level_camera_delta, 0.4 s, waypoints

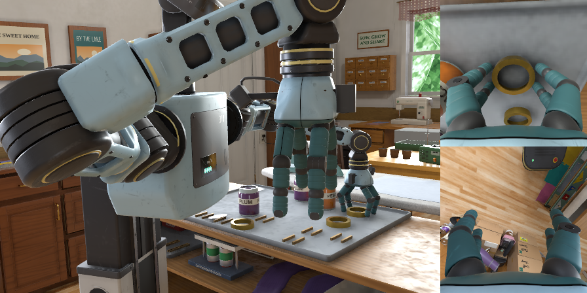R 98 130 514, 0 100 0, 35 0 94, 112, tips 19 -66 131, 19 66 131, -19 66 131, -19 -66 131. L 429 420 1400, 0 100 0, 67 0 -74, 67, tips 19 42 131, 19 -41 131, -19 -42 131, -19 42 131. Base. Camera 445, -1 14 99, 100 4 0

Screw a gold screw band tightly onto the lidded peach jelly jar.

R500500500500500500500t500500500i500500500m500500500r500500500 L500500500500500500476t500486499i500520497m500519497r500480497 B500500500
